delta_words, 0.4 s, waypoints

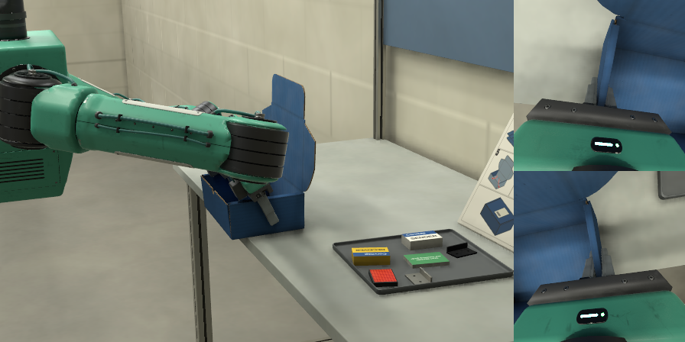R 12 564 1669, 40 91 13, 29 1 -96, 9. L -61 581 1902, 38 92 12, 29 0 -96, 9. Base. Camera 602, -1 27 96, 100 3 0

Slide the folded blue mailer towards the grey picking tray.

R left 1 down 14 away 1 tipaway 0 close 3 L right 1 down 2 tipaway 1 tipright 1 close 9 B500500500
